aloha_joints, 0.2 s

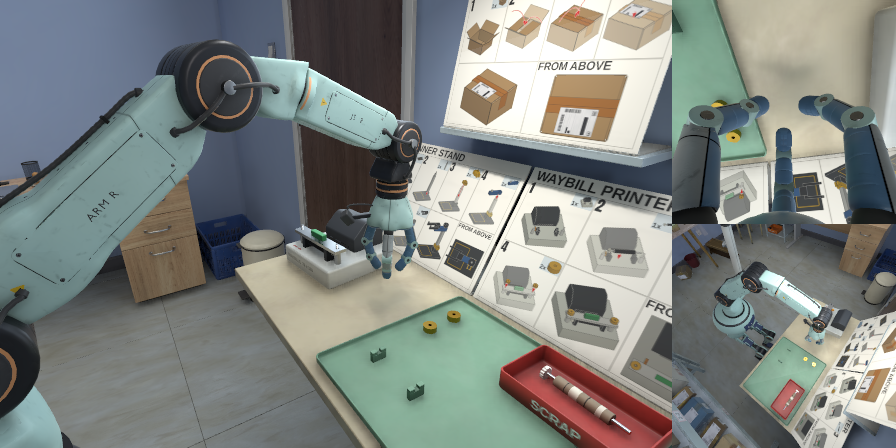R joints 2 36 69 2 67 -41, 578 -19 101, -4 2 -100, 79 61 -2, 34, tips 0 -25 146, 21 13 147, -22 12 147. Torso joints 191. Base. Camera 32 -499 488, 60 70 -37, 75 -67 -5
[0.040, 0.630, 1.198, 0.027, 1.173, -0.710, 0.24, 0.000, -0.025, 0.146, 0.021, 0.013, 0.147, -0.022, 0.012, 0.147, 0.191, 0.000, 0.000, 0.000]

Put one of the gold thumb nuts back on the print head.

[0.114, 0.637, 1.238, 0.028, 1.113, -0.931, 0.24, 0.000, -0.026, 0.147, 0.021, 0.013, 0.147, -0.021, 0.012, 0.146, 0.191, 0.000, 0.000, 0.000]
